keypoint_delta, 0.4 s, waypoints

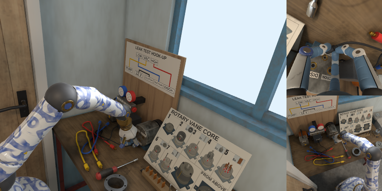R 7 685 888, 23 92 32, -72 -7 69, 8, tips 0 -17 146, 6 8 144, -6 7 144. Base. Camera 1536, 4 41 91, 99 -10 0

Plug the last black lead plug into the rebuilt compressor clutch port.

R507495506489502506499502494t500516492i488488491m513490491
